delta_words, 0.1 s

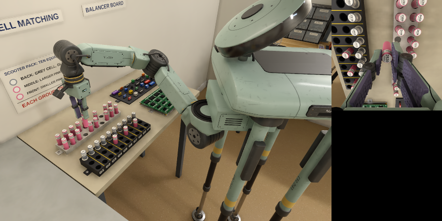R -304 512 646, 0 100 0, -84 0 55, 16. Base. Camera 668, 2 60 80, 100 -4 0

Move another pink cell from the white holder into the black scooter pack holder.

R right 27 up 7 near 27 tipaway 0 close 5 B500500500
